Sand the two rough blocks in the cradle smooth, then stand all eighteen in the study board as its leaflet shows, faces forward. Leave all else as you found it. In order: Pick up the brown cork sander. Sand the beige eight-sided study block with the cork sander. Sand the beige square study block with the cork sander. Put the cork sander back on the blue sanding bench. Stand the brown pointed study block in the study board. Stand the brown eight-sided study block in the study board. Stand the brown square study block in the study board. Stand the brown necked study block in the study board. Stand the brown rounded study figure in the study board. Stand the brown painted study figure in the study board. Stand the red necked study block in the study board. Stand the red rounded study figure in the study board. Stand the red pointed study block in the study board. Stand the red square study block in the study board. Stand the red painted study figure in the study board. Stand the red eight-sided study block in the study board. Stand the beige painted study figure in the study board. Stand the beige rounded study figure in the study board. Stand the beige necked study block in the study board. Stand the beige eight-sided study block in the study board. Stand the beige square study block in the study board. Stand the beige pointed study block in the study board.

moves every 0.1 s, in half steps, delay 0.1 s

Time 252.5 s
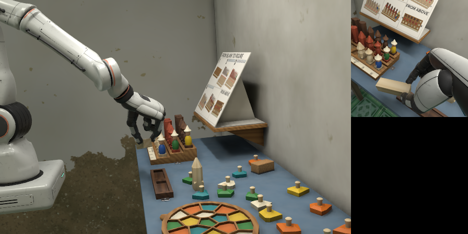C510 R466568593488596526591500543011t521544676i523589677m510564589r486561580l469559572e359454555

R457486579480474490500
R457488577480474488500
R457492577480474486500
R455496577482472486500
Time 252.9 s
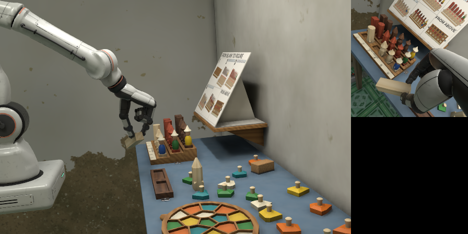C510 R459566607493599509582500557011t521544676i523589677m510564589r486561580l469559572e351455550

R455498577482474486500
R455500577484474484500
R455498577486474482500
R455498575486474482500
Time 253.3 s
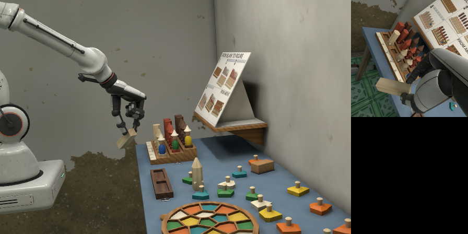C510 R450566623506600494569500572011t521544676i523589677m510564589r486561580l469559572e352455544

R453500575486474482500
R453502573488474484500
R453502571488474482500t504527491
R455502571488476480500
